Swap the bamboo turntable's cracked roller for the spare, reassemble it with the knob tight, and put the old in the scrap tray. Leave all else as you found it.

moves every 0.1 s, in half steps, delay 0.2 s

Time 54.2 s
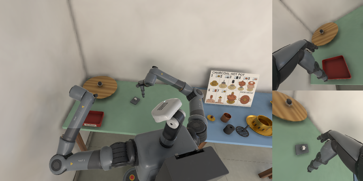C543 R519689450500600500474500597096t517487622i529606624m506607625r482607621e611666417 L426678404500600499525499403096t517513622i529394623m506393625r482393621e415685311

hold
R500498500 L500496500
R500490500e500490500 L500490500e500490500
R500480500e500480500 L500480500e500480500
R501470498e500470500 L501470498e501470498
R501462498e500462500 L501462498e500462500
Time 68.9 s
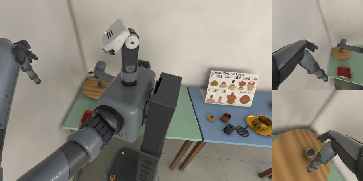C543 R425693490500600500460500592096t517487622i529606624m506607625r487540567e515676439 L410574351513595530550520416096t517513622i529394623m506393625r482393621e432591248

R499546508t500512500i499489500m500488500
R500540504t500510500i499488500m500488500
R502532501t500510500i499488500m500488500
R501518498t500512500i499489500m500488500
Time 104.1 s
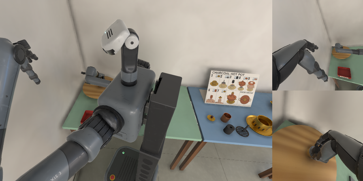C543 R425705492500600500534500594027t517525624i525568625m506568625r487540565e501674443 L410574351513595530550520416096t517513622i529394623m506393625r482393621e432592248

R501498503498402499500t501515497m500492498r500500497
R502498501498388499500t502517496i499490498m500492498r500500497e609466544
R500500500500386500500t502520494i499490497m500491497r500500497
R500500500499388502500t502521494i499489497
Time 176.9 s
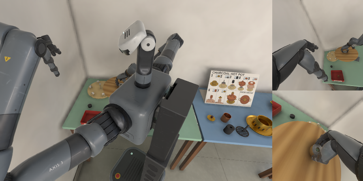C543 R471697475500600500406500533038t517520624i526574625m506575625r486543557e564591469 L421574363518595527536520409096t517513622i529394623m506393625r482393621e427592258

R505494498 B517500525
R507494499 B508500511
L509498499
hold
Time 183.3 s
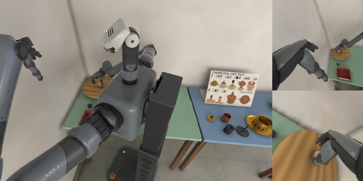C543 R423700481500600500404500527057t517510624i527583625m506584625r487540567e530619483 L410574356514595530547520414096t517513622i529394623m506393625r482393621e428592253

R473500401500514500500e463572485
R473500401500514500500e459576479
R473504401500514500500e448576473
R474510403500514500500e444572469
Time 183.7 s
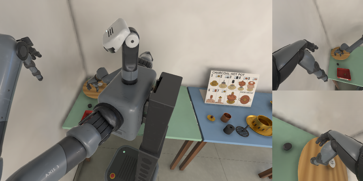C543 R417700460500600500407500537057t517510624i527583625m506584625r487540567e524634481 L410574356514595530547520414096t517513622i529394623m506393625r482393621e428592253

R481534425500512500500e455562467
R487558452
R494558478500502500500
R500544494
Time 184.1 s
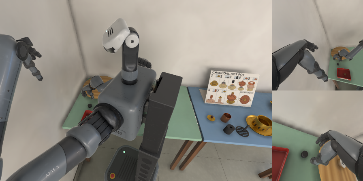C543 R412704440500600500412500547057t517510624i527583625m506584625r487540567e514649474 L410574356514595530547520414096t517513622i529394623m506393625r482393621e428592253

R502522501
hold
R500500500
hold
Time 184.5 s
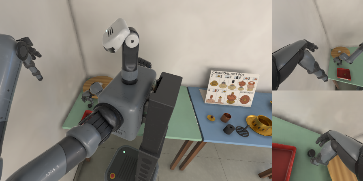C543 R411713438500600500412500548057t517510624i527583625m506584625r487540567e512654470 L410574356514595530547520414096t517513622i529394623m506393625r482393621e428592253

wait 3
R500502500
hold
R500500500
hold
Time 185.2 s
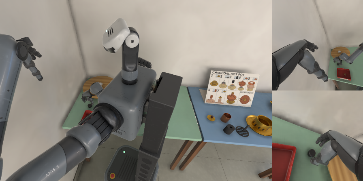C543 R411713438500600500412500548057t517510624i527583625m506584625r487540567e512654470 L410574356514595530547520414096t517513622i529394623m506393625r482393621e428592253

hold
Re506512490
Re519536469
Re527554448
R501500498e528558436
Re524556430
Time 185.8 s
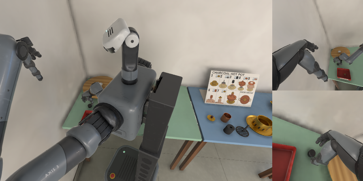C543 R411713438500600500412500547057t517510624i527583625m506584625r487540567e514658467 L410574356514595530547520414096t517513622i529394623m506393625r482393621e428592253

Re522552425
Re517548421
Re512542416
Re507530434
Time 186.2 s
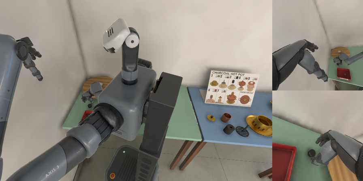C543 R411713438500600500412500548057t517510624i527583625m506584625r487540567e520670453 L410574356514595530547520414096t517513622i529394623m506393625r482393621e428592253

hold
hold
hold
R499522502t500504500i500496500m500495500
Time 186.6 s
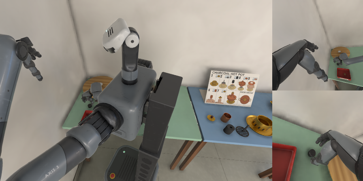C543 R411713438500600500412500548057t517510624i527583625m506584625r487540567e522676440 L410574356514595530547520414096t517513622i529394623m506393625r482393621e428592253

R499544502t500505500
R501550503i500496500m500495500
R501544503t500501500i500499500m500499500
R502526501t500509499i500495499m500495499r500500499
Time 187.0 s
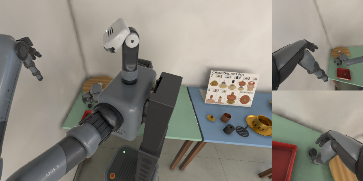C543 R411718438500600500412500548051t517513624i527581625m506580625r487540567e522676439 L410574356514595530547520414096t517513622i529394623m506393625r482393621e428592253

R500508500t500501500i500498500m500499500r500501500
Rt500506499i500496499m500496499r500500499
Rt500498500i500501500m500501500r500500501
Rt500501500i500497500m500497500
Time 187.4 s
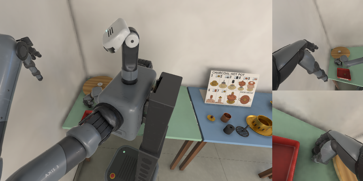C543 R411724438500600500412500548041t517519623i526577625m506576624r487540566e523676439 L410574356514595530547520414096t517513622i529394623m506393625r482393621e428592253

Rt500506500i499492500m500493500
Rt500504500i499494500m500495500
Rt500505500i500498500m500498500r500500499
Rt500500501i500499500m500499500
Rt500503500i500496500m500496500
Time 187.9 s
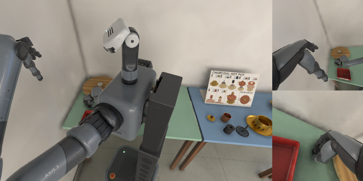C543 R411724438500600500412500548031t517522623i526570624m506570624r487540567e523676439 L410574356514595530547520414096t517513622i529394623m506393625r482393621e428592253

Rt500503500
Rt500505500i500496500m500496500r500500501
Rt500507499i500498499m500499499r500500499
Rt501514497i500495499m500496498r500500497
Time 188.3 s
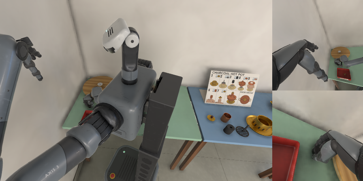C543 R411724438500600500412500548028t517523624i525568625m506568625r487540566e523676439 L410574356514595530547520414096t517513622i529394623m506393625r482393621e428592253

R500496500t502519495i499492498m500493497
R500480500r500500497
R500458500t502518495i499490497m500490497r500500497
R500434500
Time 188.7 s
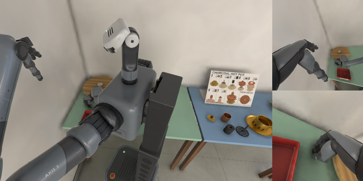C543 R411723438500600500412500548026t517526623i525568625m506568624r487540564e523676439 L410574356514595530547520414096t517513622i529394623m506393625r482393621e428592253

R501420503r500500497
R504416512501492498500m500491497r500500497
R507422526501484498500
R512448544498476499500e514474551
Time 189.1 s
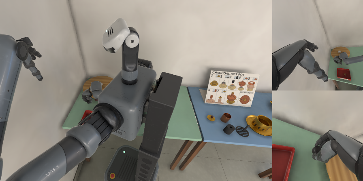C543 R411708439500600500412499547025t517526623i525568624m506568624r487540560e522676440 L410574356514595530547520414096t517513622i529394623m506393625r482393621e428592253

R515476558498468499500r500501498
R517492565500464500500
R517498565500464500500
R517500565500464500500r500502499
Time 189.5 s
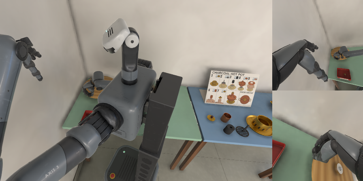C543 R414699449500600500404500528025t517526623i525568624m506568624r487541558e524671450 L410574356514594530547520414096t517513622i529394623m506393625r482393621e428592253

R517500565500464500500
R519500566498464499500
R519500566498464499500
R518498563500464500500
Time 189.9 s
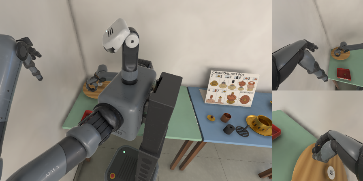C543 R417699463500600501400500501025t517526623i525568624m506568624r486543556e530661460 L410574356514594530547520414096t517513622i529394623m506393625r482393621e428592253

R518500563500464500500
R518500563498466499500
R516498562498466499500
R516498561500466500500
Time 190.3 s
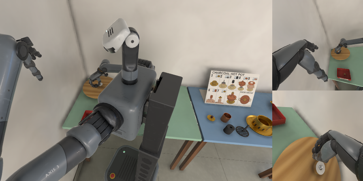C543 R421699477500600500403500475025t517526623i525568624m506568624r486543556e532651469 L410574356514594530547520414096t517513622i529394623m506393625r482393621e428592253

R514498555500468500500
R511498541500476500500
R508500527500484500500
R506500513501492498500
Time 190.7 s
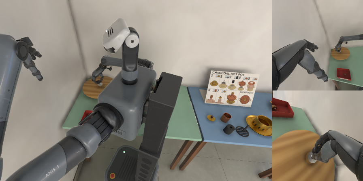C543 R424699490500600500412500453025t517526623i525568624m506568624r486543556e528646474 L410574356514595530547520414096t517513622i529394623m506393625r482393621e428592253

hold
R500500500
R500500500500500500500
R500500500
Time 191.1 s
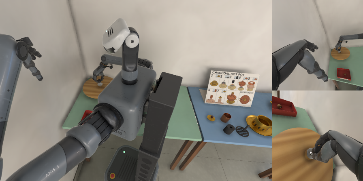C543 R425699492500600500415500448025t517526623i525568624m506568624r486543556e526645475 L410574356514595530547520414096t517513622i529394623m506393625r482393621e428592253

R500502500
R500508500
R500514500
R502514501
R502512501
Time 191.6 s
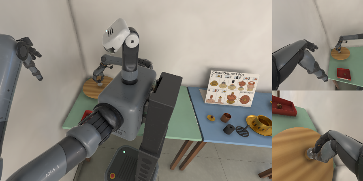C543 R425700492500600500415500448025t517526623i525568624m506568624r486543556e526645475 L410574356514595530547520414096t517513622i529394623m506393625r482393621e428592253

R500512500
R500510500
R500510500
R500512500
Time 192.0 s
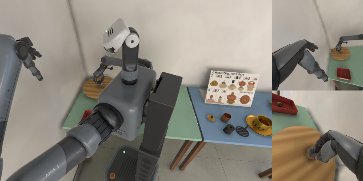C543 R425703492500600500415500448025t517526623i525568624m506568624r486543556e526646474 L410574356514595530547520414096t517513622i529394623m506393625r482393621e428592253

hold
R500502500
hold
hold
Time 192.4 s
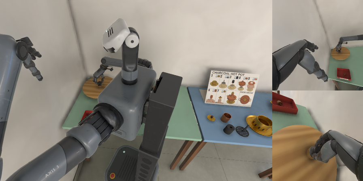C543 R425705492500600500415500448025t517526623i525568624m506568624r486543556e525647474 L410574356514595530547520414096t517513622i529394623m506393625r482393621e428592253

R500500500500544500500t503519495i499490498
R500500500501588498500e556516473
R500498500502604501500
R500498500501606503500e530558443
R498498499501608503500
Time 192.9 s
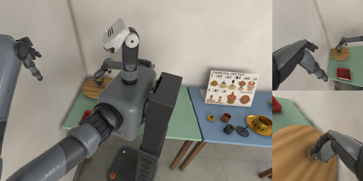C543 R425705492501600500401501486025t517526623i525568625m506567624r486543556e531648471 L410574356514595530547520414096t517513622i529394623m506393625r482393621e428592253

R500498500502610501500
R500498500504612501500
R499498502504614500500
R499498502503612499500
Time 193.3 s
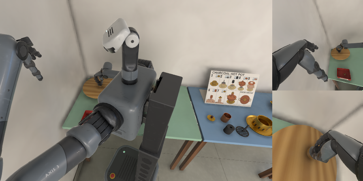C543 R425705492500600499421501561025t517526624i525568625m506567624r486543556e533662458 L410574356514595530547520414096t517513622i529394623m506393625r482393621e428592253

R499498502502612501500
R501498503502612501500
R501498503501608498500e388508468
R500498500501574498500
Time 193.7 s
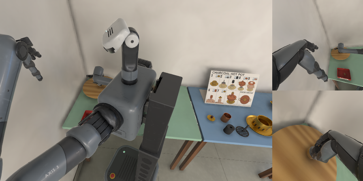C543 R425705492499600500492500600025t518526624i525568625m506567624r486543556e516674445 L410574356514595530547520414096t517513622i529394623m506393625r482393621e428592253

R500498500501530498500
hold
hold
R502498501500498500500t501517495i499491497m500493497
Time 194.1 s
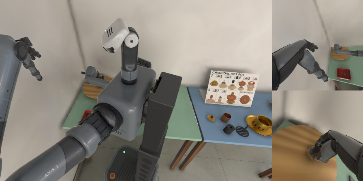C543 R425705492500600500535500594025t517525624i525567625m506567624r486543556e500675440 L410574356514595530547520414096t517513622i529394623m506393625r482393621e428592253

R502498501500496500500t500507498i500496499m500497499
R502498501500494500500t500499500i500501500m500501500
R502498501500488500500t500499500
R502498501500452500500t500499500i500502500m500502500
